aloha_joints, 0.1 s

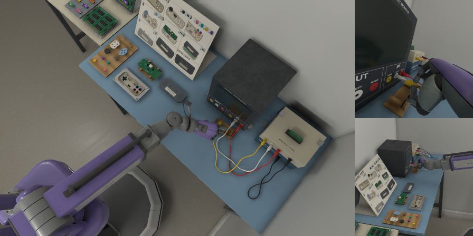R joints 8 74 51 103 46 -58, 690 -230 58, 55 -32 -78, 12 -89 45, 0, tips 18 37 104, 19 58 104, 7 32 70, -8 29 64, -17 31 57. Torso joints 607. Base. Camera 370 -277 1056, 22 21 -95, 64 -77 -2
[0.143, 1.285, 0.051, 1.796, 0.811, -1.014, 0.00, 0.018, 0.037, 0.104, 0.019, 0.058, 0.104, 0.007, 0.032, 0.070, -0.008, 0.029, 0.064, -0.017, 0.031, 0.057, 0.607, 0.000, 0.000, 0.000]

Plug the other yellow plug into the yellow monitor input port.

[0.123, 1.299, 0.077, 1.861, 0.942, -1.030, 0.00, 0.018, 0.042, 0.101, 0.020, 0.052, 0.101, 0.007, 0.032, 0.070, -0.008, 0.029, 0.064, -0.017, 0.031, 0.057, 0.607, 0.000, 0.000, 0.000]
